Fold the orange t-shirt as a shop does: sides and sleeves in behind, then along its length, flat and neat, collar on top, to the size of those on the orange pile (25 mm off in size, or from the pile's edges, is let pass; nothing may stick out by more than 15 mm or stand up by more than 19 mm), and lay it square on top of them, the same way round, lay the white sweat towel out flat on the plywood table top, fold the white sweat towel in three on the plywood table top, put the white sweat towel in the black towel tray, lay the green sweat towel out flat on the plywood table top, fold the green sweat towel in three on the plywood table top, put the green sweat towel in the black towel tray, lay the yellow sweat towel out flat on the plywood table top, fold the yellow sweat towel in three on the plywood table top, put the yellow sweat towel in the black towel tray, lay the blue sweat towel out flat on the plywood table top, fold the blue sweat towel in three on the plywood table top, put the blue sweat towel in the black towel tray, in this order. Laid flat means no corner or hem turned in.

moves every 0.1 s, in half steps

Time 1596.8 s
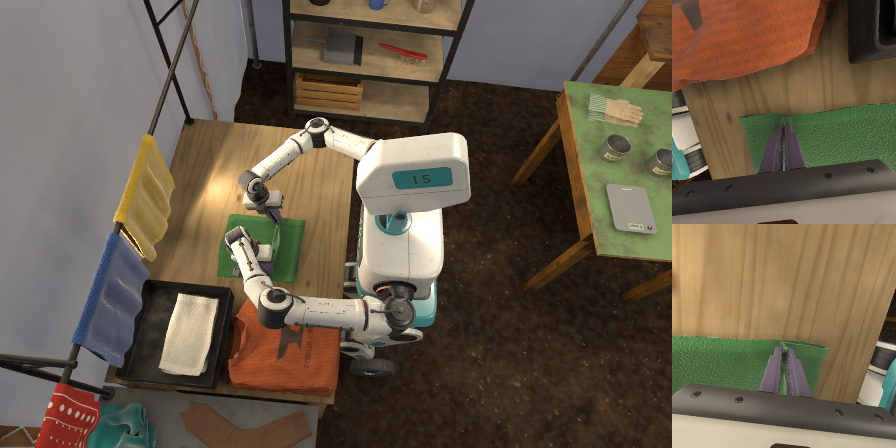C563 R467873437529596498595471493010e501809491 L463872387529596498405529507005e478779327

hold
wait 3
L502500499
hold
hold
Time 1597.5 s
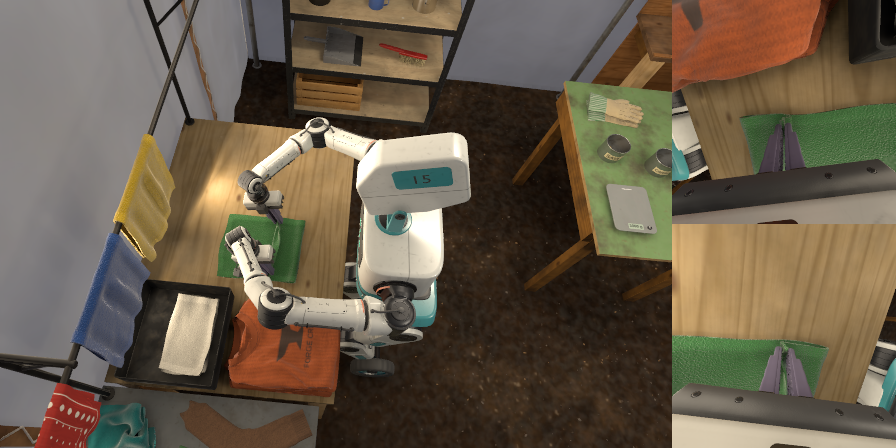C563 R467872437529596498595471493010e501809491 L463872386529596498405529507005e478779327

hold
R500500500499500498522 L500500500499500498527
hold
L501500502500500500500
hold
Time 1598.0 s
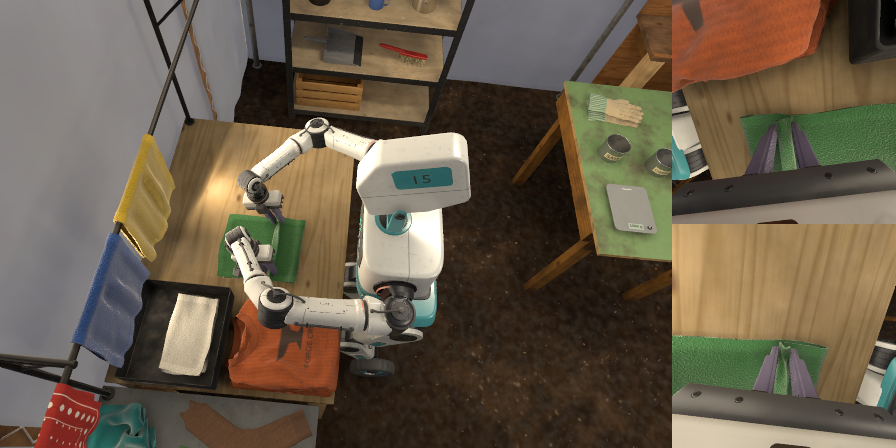C563 R467872437530595498595470493032e501809490 L463872386529596498405529507032e477779327

hold
hold
hold
hold
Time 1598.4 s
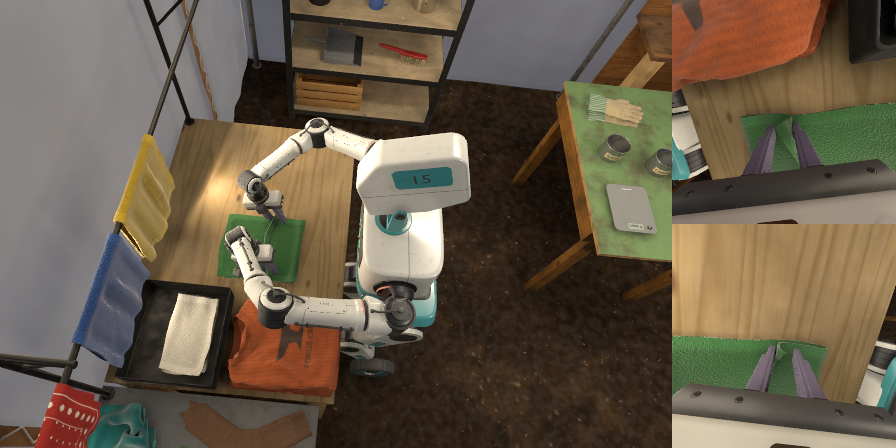C563 R467872437530595498595470493032e501809490 L463872387529596498405529507032e478779327

hold
hold
R490498502500500506500 L489498500500500506500
R477494503501500513500 L478494500502500510503
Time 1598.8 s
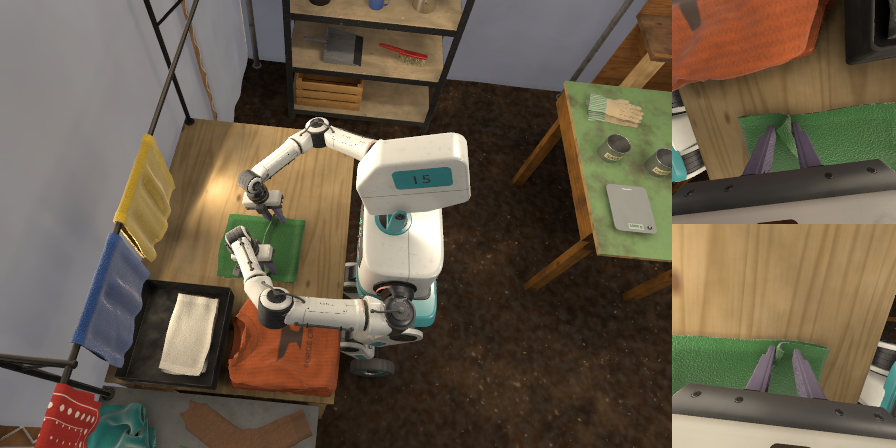C563 R466872437528596498596472493032e501809491 L462872387527596498404527507032e478779327

R470490501500502517500 L471492499502500514500
R468488502501502519503 L468490500500502517500e503476501
R467486503502500516500 L464486502502500516500e503476501
R466484501501500513504 L464484502501500513505
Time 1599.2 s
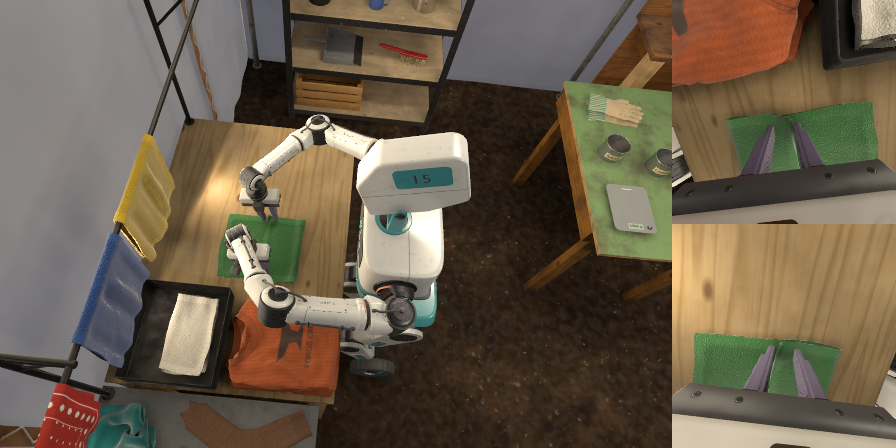C563 R459869437515599499599485492036e501807492 L454869387515599499401515508037e478775327

R466482501502500510500 L465482499500500511500
R466478501502500510500 L468478502500500511500
R470478501500500511500 L470478501502500510500
R475478502500500511500 L473478502502500510500
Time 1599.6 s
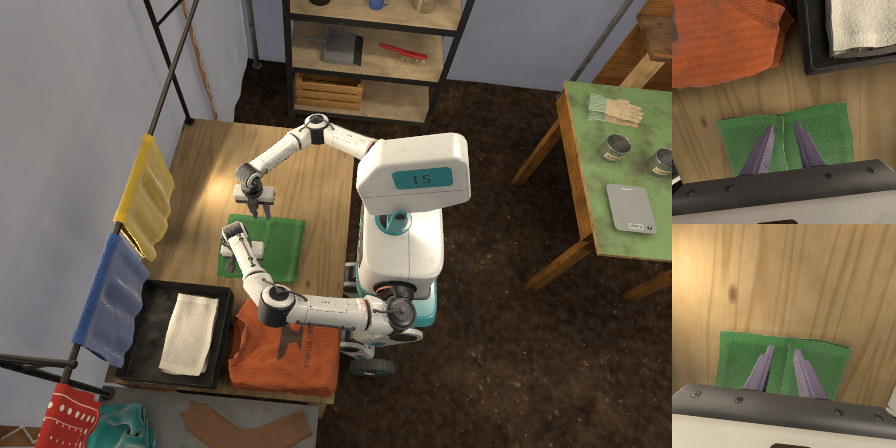C563 R452865437507600499599493492036e500804491 L448865387508600500401508508037e479772327

R477480503501500508500 L477480501501500508500
R483484500500500506500 L483484500500500506500
R491490499 L491490499
hold
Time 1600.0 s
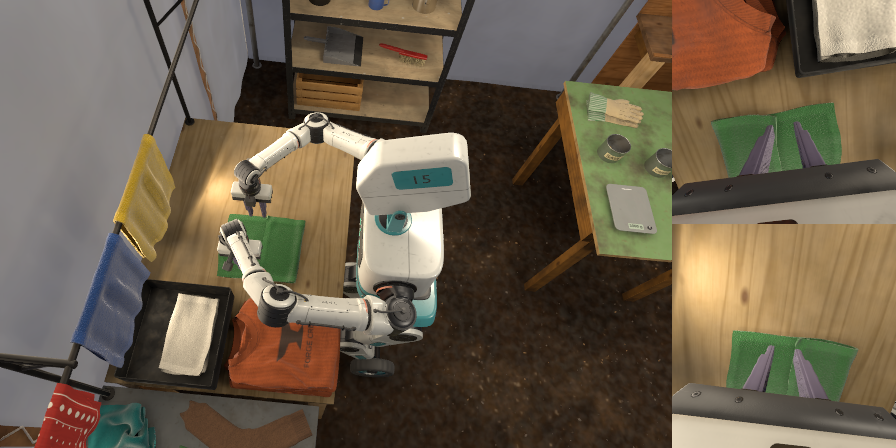C563 R449862438503600500600497492036e499803491 L445862387504600500400504508037e479770326

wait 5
R500502500
hold
hold
hold
